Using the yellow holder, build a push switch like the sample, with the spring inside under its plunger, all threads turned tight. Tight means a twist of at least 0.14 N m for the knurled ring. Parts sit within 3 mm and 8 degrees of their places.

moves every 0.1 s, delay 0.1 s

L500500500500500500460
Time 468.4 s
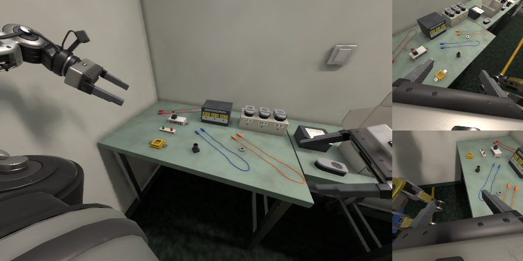C535 R561560299425558533531486594110e607565219 L441540355574563524525507404110e384515273

L504505501500500500460
L510512502500499500460
L517521504499498499480
L523529505499498499500
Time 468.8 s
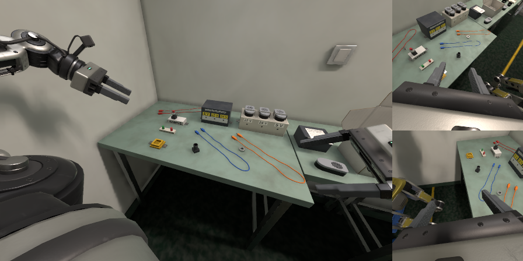C535 R561560299425558533531486594110e607565219 L444543356573563525526507404050e384516273

L528535507499497499500
L530538507499497499500
L531538507499497499500
L531539507499497499500
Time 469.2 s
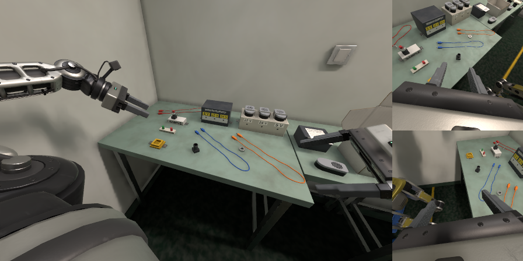C535 R561560299425558533531486594110e607565219 L457559359574562527530505405050e385517278

L531539507500497499500
L532539507499496499500
L531538507499496499500
L531538507499497499500
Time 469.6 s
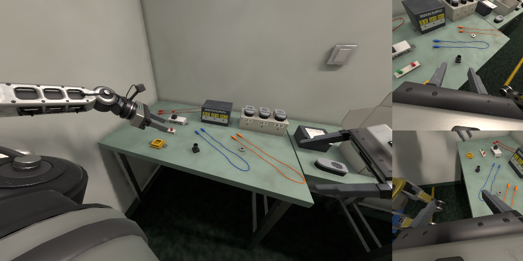C535 R561560299425558533531486594110e607565219 L471576362573562529535503406050e388520290

L531539507499497499500
L531539507499497499500
L529536507500497499500
L526532506500497499500
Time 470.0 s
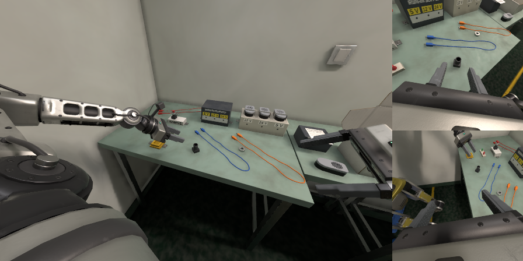C535 R561560299425558533531486594110e607565219 L484593365573561531539501408050e394526304

L520525505500497499500
L514518504
L507510503500499500500
L502504501
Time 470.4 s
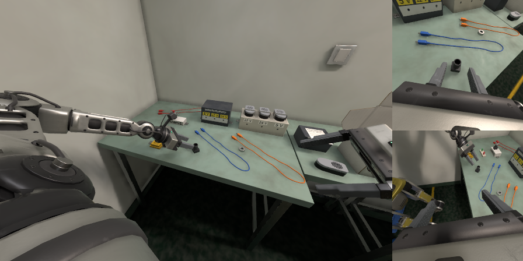C535 R561560299425558533531486594110e607565219 L493603366573560534542500409050e399535313

hold
hold
L505505503
L511509505
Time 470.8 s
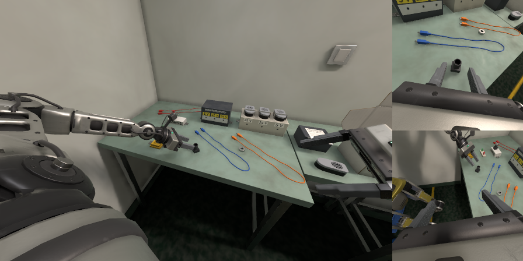C535 R561560299425558533531486594110e607565219 L493603367573560534542500409050e399536313

L514511507
L513511507499500501500
L512511506
L510509505
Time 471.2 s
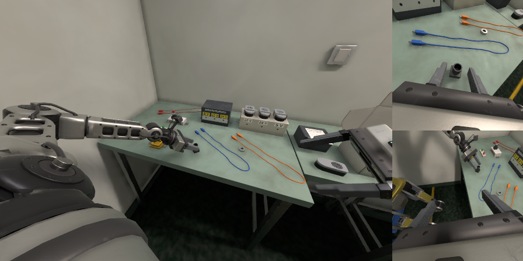C535 R561560299425558533531486594110e607565219 L499608370572561533542500409050e403544316

L505505503
L501502501
hold
hold
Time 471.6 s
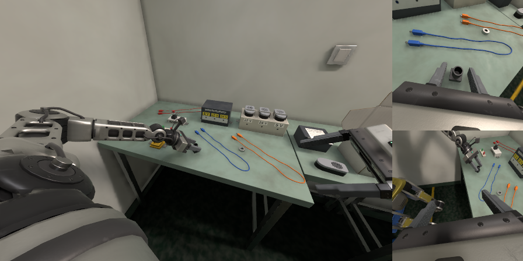C535 R561560299425558533531486594110e607565219 L501610371572561533542500409050e405547318

hold
L500500500500500500465
hold
hold
hold
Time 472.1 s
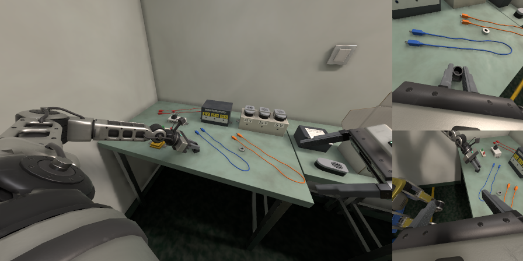C535 R561560299425558533531486594110e607565219 L501610371572561533542500409021e405547318

L500498500
L497491501500498500500
L493484502500496500490
L482485505499492500500
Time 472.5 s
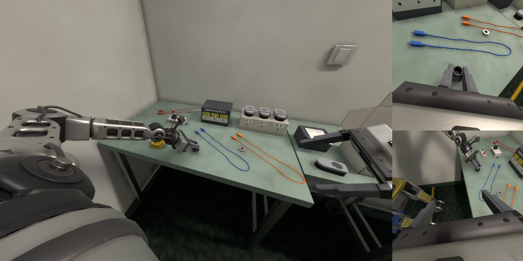C535 R561560299425558533531486594110e607565219 L500608371571561535544500410021e404546317

L471489508497488500500
L464493510497485500500
L461494510497483500500
L460496510497483500500
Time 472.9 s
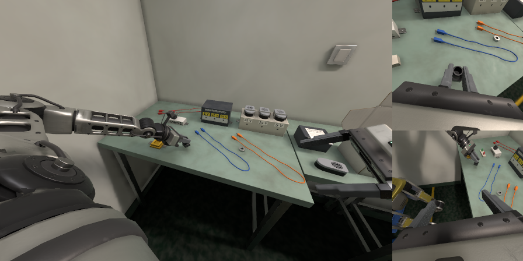C535 R561560299425558533531486594110e607565219 L487603375564562545560497420021e400537314

L460497511497482500500
L460497510496482500500
L460497510496482500500
L460497510497483499500
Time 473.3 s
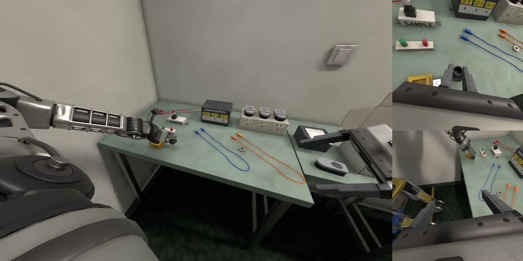C535 R561560299425558533531486594110e607565219 L469602379550565557579494439021e396529308

L460497510497483499500
L464496509497484500500
L470497507498487500500
L480504505499491500500
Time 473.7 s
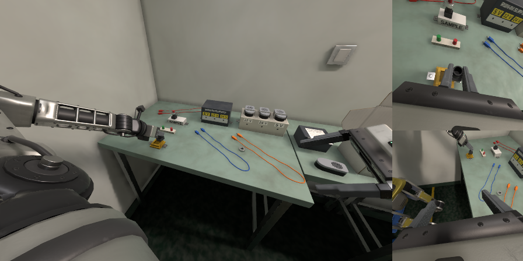C535 R561560299425558533531486594110e607565219 L453600383536567565591491460021e393524303

L489509503499495500500
L497507501
hold
hold
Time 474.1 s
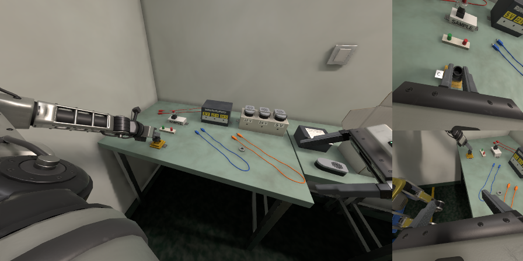C535 R561560299425558533531486594110e607565219 L449603384531568566594490466021e393525302

hold
L500504500
L500508501
L501507501
L500505500
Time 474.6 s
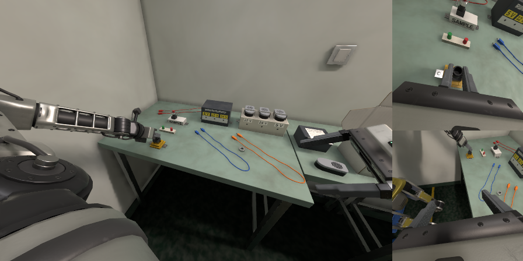C535 R561560299425558533531486594110e607565219 L449604384531568566593490466021e393526303

L498502502
L498501503
L499502502501500500500
L500502500503500501500
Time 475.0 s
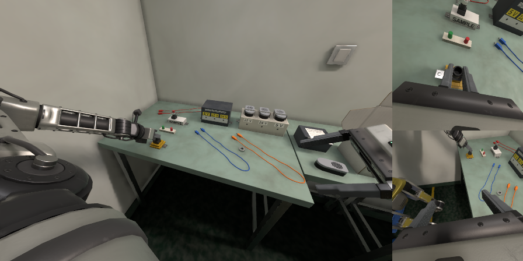C535 R561560299425558533531486594110e607565219 L449606385532568566593490466021e393527304

L499503499505499503500e496511496
L500504499506499503500e495515495
L501502499504500502500e496510495
hold
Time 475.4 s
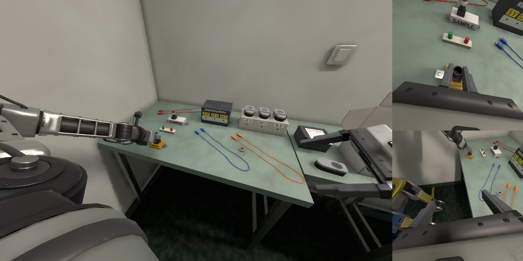C535 R561560299425558533531486594110e607565219 L449607385529564571594495466021e392531302

hold
hold
Re500499500 L499501500502500501500e497508496
Re500499500 L499503500503500501500e495517492
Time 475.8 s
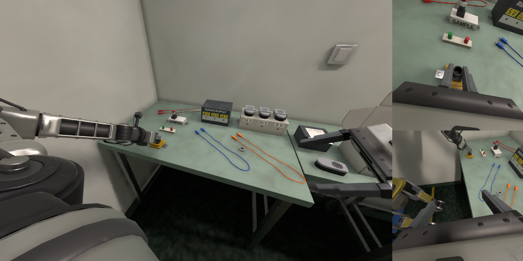C535 R561559299425558533531486594110e607565219 L449606384529564571594496466021e391532302

Re500500499 L499503500504500501500e495520491
L500503499503500502519e496519490
L500503499e497516492
Le499507497
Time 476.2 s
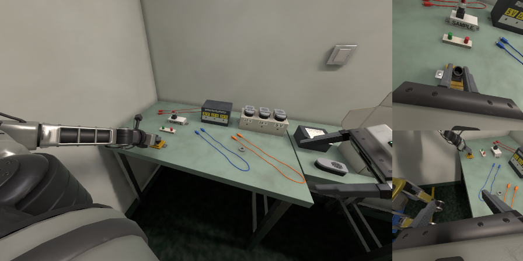C535 R561560299425558533531486594110e607565219 L449608384528561574594499466038e389540298

hold
hold
hold
R510499500499504500460 L501489500
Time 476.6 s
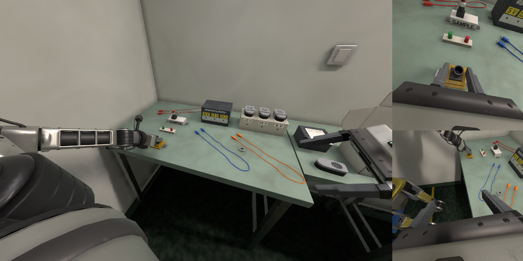C535 R561560299425558533531486594110e607565219 L449609384527561574594500466040e389542297

R521498501498508499460 L503479498501501500500
R532498501498511498460 L513474490501504500500
R540498501497514498466 L525473483500508500500
R546497501496517498500 L534476477500511500500
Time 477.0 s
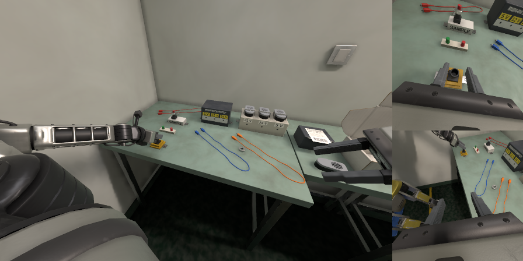C535 R569559299430560539540488591061e609564216 L451601382530560574593500463040e388540295

R549497501496518498500 L540479473501513499500
R549499501496518498500 L542482471501514499500
R549500501496518498500 L543485470500514500500
R549500501496518499500 L544488470500514500500
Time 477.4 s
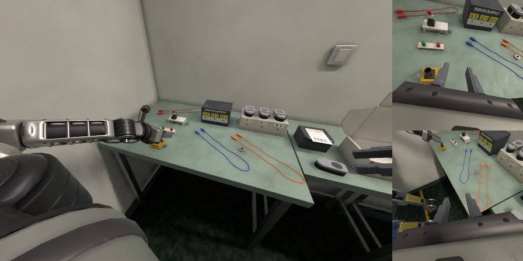C535 R590558299443564552562492578037e612559209 L468592371543559568585500447040e387538294

R549501501495518499500 L544491469501515499500
R549502500495518499500 L544492469501515499500
R548503500496517499500 L544493468500515499500
R549505500496518500500 L544493468500515499500
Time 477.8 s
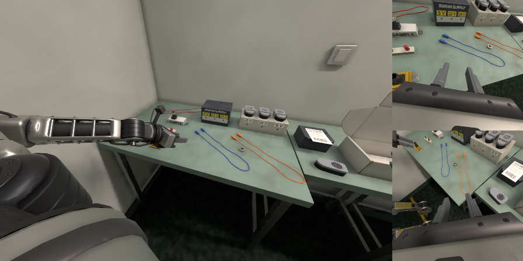C535 R612559299460569560581496559037e614555206 L487587357557559557571500430040e390537300

R548506500496518500500 L543492468500514499500
R544506499496516500500 L543491468501514499500
R539506499497514500500 L542490469501514499500
R529505500497511500500 L539490471500513500500
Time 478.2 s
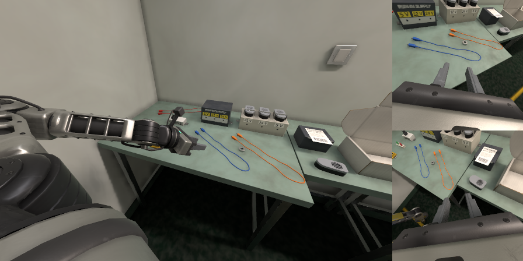C535 R632561299475572565593499536037e615552206 L506583343569558544554500416040e398537311

R519504500498508500500 L533491475500512500500
R510502500 L525493481500509499500
L517494488500506499500
L508497493
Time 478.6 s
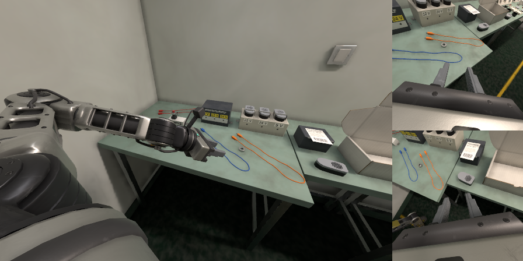C535 R642563298483574565597501525037e615550207 L520580332576557532539500408040e407537321

L502499498
hold
hold
B500500504
B500500514
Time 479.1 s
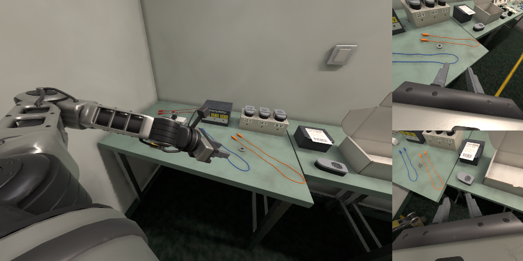C535 R642563299483574565597500525037e615550207 L522579330577557530536500407040e409537323

B500500529
R499500501 B500500545
R499500502 L499500501 B500500557
B500500565
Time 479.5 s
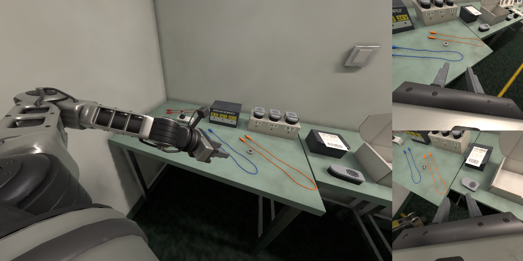C535 R640563302482574565596500527037e615550210 L520579331576557532539500408040e407537321

R499499501 L499500500 B500500569
B500500570
B500500567
B500500560
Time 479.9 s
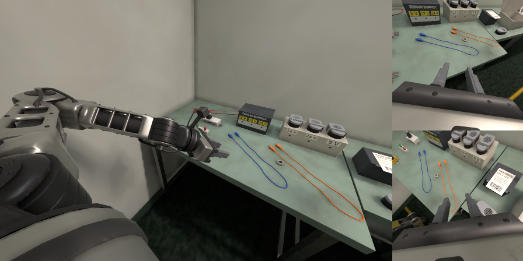C535 R642562307480574564596500529037e619549214 L521578333575557533540500408040e409536321

B500500550
L501500500 B500500538
R501500499 B500500523
R501500498 L501500500 B501500510
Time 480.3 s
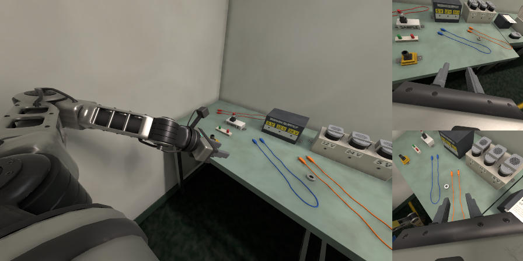C534 R643560299482574564596500527037e618547207 L522576328576557531538500408040e410534318

L501500499 B507500509
R501501499 B517500519
R500502502 B528501533
L500501502 B537502546
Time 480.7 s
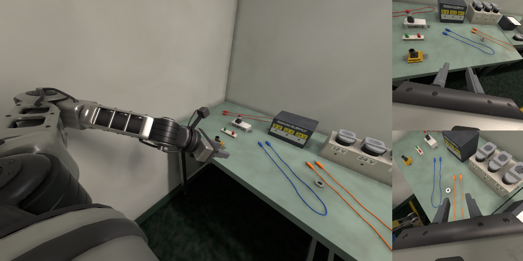C534 R644560299482574565596500526037e619547208 L524576329576557531538500408040e411534320

R500500502 B545502556
R500500502 B552503564
B557503570
B560504574
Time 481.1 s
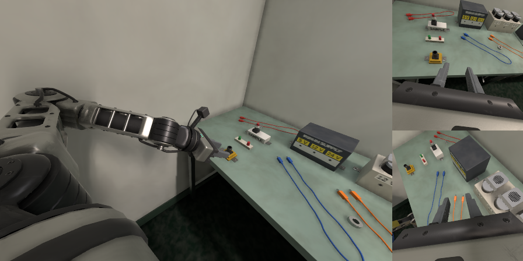C535 R645564308481574564596500529037e622551216 L524580335575557533540500408040e411538323

B561504575
L499500500 B561505574
B558504572
B553504567
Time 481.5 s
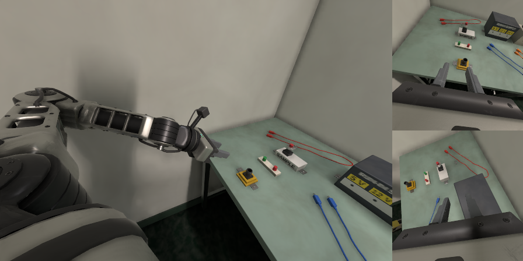C534 R642562308480574564596500529037e619549216 L521578335575557533540500408040e408536323

B547503559
L500500500 B540502549
B531501538
R500499498 B521500526
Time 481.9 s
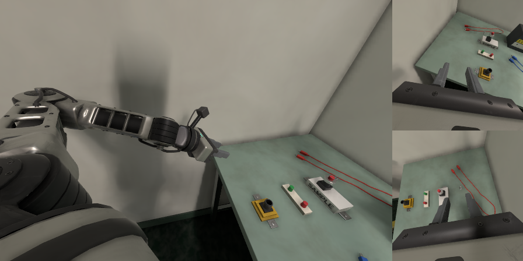C535 R641560305481574564596500527037e617547212 L521576333576557532539500408040e408534322

L500499498 B510500513
R500499497
hold
hold
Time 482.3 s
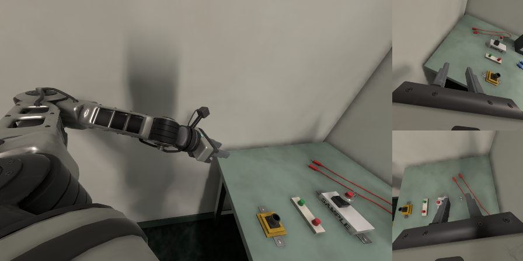C535 R642560301482574564596500527037e617547208 L522576330576557531538500408040e409535320

hold
hold
hold
R499508502
R499518504
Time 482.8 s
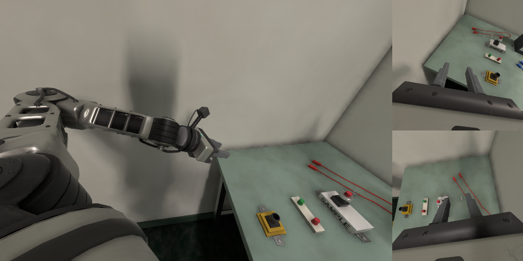C535 R642560301482574565596500527037e618548209 L522576330576557532538500408040e409535320

R498528506500501500500
R498535508
R497541510
R497544510500501500500
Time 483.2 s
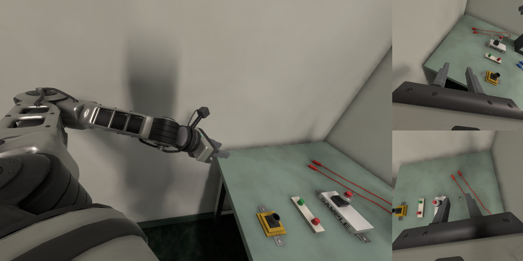C535 R642571303482574565597500526037e617552208 L522576330576557532538500408040e409535320

R497545510
R497543509500501499500
R497539509
R498533508500501500500
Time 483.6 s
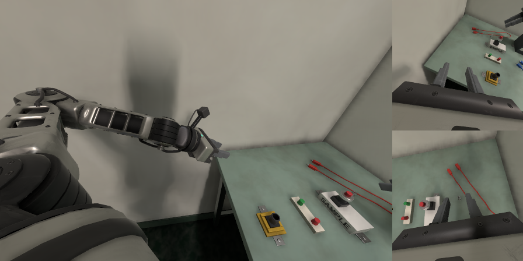C535 R640591308483574565597500525037e614560210 L522576330576557532538500408040e409535320

R499524506
R499516503
R499508501
R500503500
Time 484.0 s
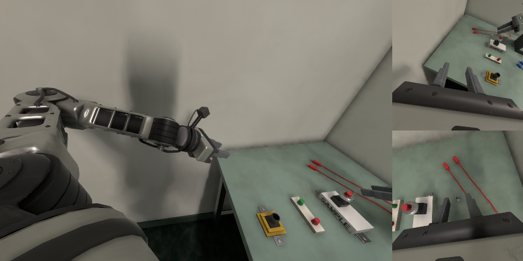C535 R639602310484574565597500524037e611564213 L522576330576557532538500408040e409535320

hold
hold
R499504504
R497509507
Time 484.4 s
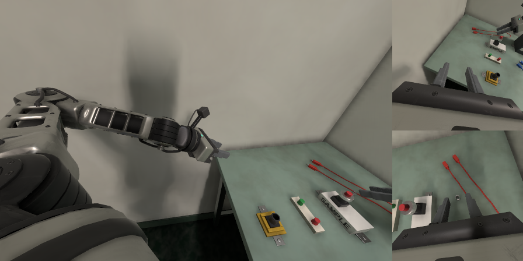C535 R639603310484574565597500524037e611564213 L522576330576557532538500408040e409535320

R496512509
R497512509
R497510508
R497508506
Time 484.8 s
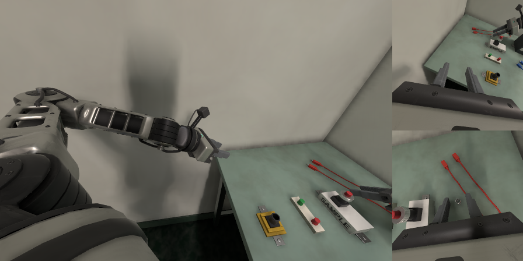C535 R638608314484574565597500524037e610566216 L522576330576557532538500408040e409535320

R499505503
hold
hold
hold
hold
